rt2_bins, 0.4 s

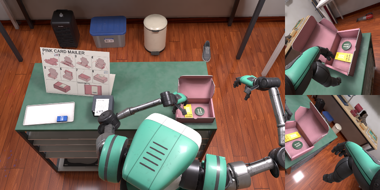R 562 -337 1081, -1 0 -100, 81 59 -1, 75, tips 15 1 124, 21 92 126, 4 92 126, -13 93 122, -28 94 108. L 467 -34 967, 1 0 -100, -84 55 -1, 65, tips 15 -7 124, 23 -86 125, 6 -87 125, -10 -40 66, -22 -39 60. Base. Camera -303 -19 2237, 53 14 -83, 21 -98 -2

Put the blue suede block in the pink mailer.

0 128 128 128 128 128 128 55 128 128 128 128 128 128 128 128 128 128 128 128 128 128 128 125 188 133 117 138 171 31 128 134 128 128 122 128 128 122 128 128 128 128 128 128 128 128 128 128
